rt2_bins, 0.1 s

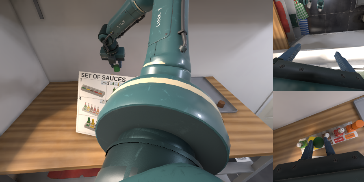R 316 -680 1102, 10 -50 -86, -98 -19 -1, 33. L 459 189 1254, 0 0 -100, 0 100 0, 110. Base. Head -76 36. Camera 51 -85 1398, 20 -78 -59, -97 -25 0

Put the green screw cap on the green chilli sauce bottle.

0 146 135 128 128 128 134 201 128 128 128 128 128 128 0 128 128 128 128 128
